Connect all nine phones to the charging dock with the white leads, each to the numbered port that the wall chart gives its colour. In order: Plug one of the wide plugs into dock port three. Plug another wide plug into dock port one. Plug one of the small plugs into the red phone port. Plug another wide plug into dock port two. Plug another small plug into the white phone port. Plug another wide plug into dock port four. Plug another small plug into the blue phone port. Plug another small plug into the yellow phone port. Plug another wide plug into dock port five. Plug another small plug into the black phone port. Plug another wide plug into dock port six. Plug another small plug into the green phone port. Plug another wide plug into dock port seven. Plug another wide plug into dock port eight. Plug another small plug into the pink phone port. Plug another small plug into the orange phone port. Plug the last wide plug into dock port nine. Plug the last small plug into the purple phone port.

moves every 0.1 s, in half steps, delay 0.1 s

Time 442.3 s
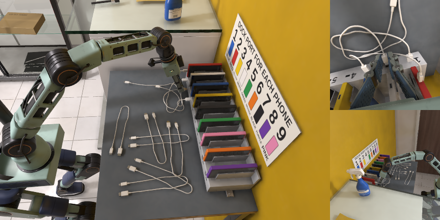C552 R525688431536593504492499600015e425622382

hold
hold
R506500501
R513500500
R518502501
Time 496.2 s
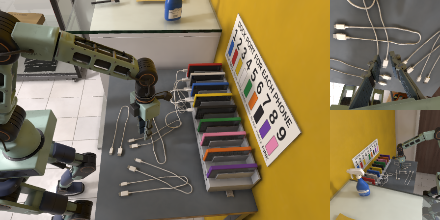C552 R487683363494599489556494417025e411581359

R482516484494540528500
R486512489496530521500
R491508492498520514500
R493502495
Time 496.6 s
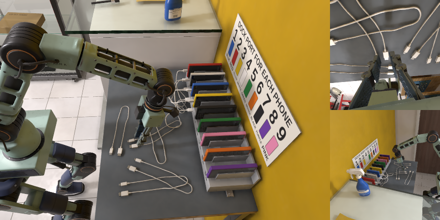C552 R483686360471595490529499404025e422587359

R499500498498502501500
R500500500
hold
hold
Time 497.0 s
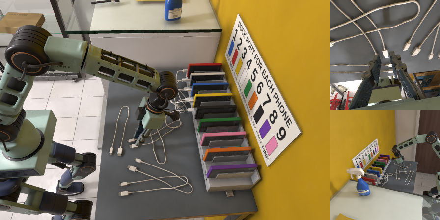C552 R482687359468594491525499403025e424588359

hold
R496514495501504502500
R494526492501508502500
R494532492500508500500
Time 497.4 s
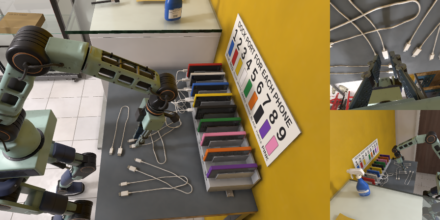C552 R482689359467594492523500403025e424589359

R495530497
R497524503500502500500
R498512504
R500504503
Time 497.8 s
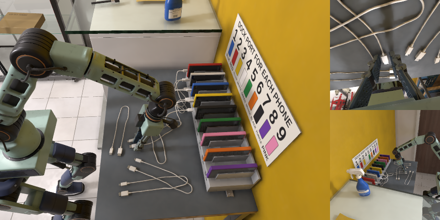C552 R481695358467594493520500402025e426590359

hold
hold
hold
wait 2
R500500500500500500475
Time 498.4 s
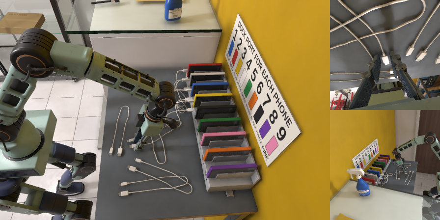C552 R481695358467594493520500402025e426590359

hold
hold
hold
hold
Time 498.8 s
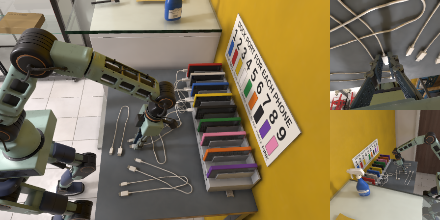C552 R481695358467594493520500402016e426590359

hold
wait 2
R501496502500498500500
R504490502500494500500
R511486507500482500500
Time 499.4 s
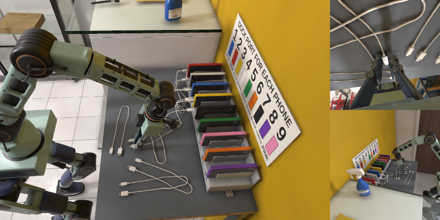C552 R481695358467594493521500402015e426590359

R517486512500468500500
R523490515500456500500
R528494519500446500500
R528496519500444500500
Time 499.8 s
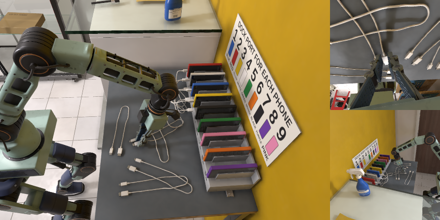C552 R485692361469594486542500409015e426590361

R528496519500446500500
R528496519500446500500
R529498517499444498500
R528498519499444498500
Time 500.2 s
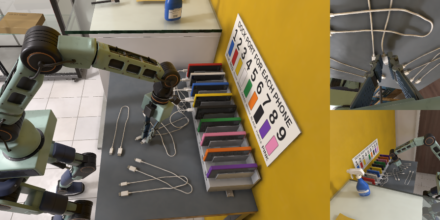C552 R491691365478594474576500435015e427592364

R528496519500444500500
R527496517500444500500
R527498517502444499500
R525498516502444499500
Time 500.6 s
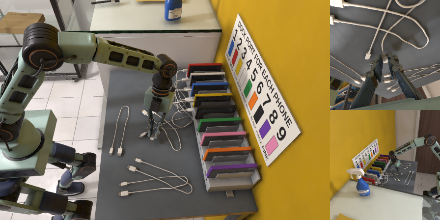C552 R497690369491594466596500473015e426591367

R528498516500444500500
R528498516500446500500
R525496516500446500500
R527496514500444500500
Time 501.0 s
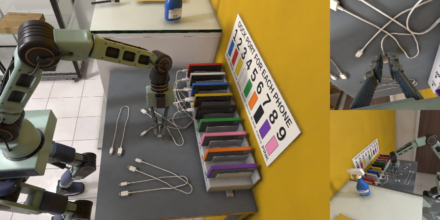C552 R503690373506594466599500515015e424589366

R527498514500444500500e489492480
R527498514502444499500
R527498514502444499500
R528496513502444499500
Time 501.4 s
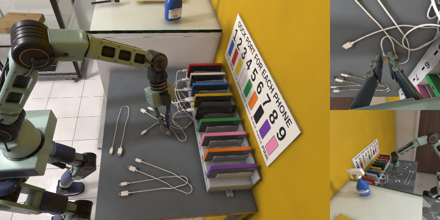C552 R509689376520594471583500555015e422588363

R528498513500446500500
R528498513500444500500
R528498513500446500500
R528498513502444499500
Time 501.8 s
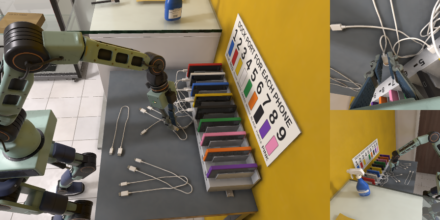C552 R515688379530593481553500585015e421587359

R528498513502444499500
R528500513502446499500
R530500515500450500500
R530500512500462500500e525520467
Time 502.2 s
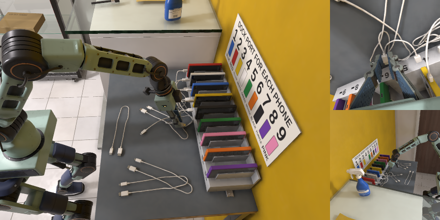C552 R521688382536593496513500599015e423588352

R529502510502476499500
R525502506502486499500
R515500503
R507500502
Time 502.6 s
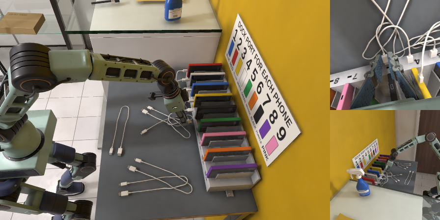C552 R528688384536593504492499600015e428592347

hold
hold
hold
R507500499
